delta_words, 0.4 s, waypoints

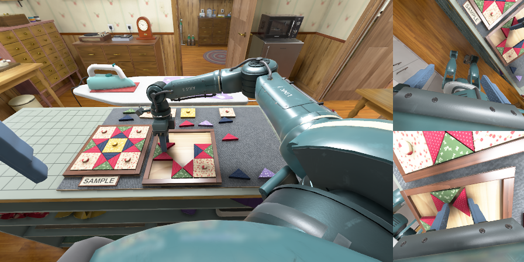R -124 434 387, 0 97 -22, -1 22 97, 44. L -224 138 52, 0 100 0, 82 0 58, 110. Base. Head -35 43. Camera 470, 0 68 73, 100 0 0

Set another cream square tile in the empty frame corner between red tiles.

R left 1 near 9 E501500
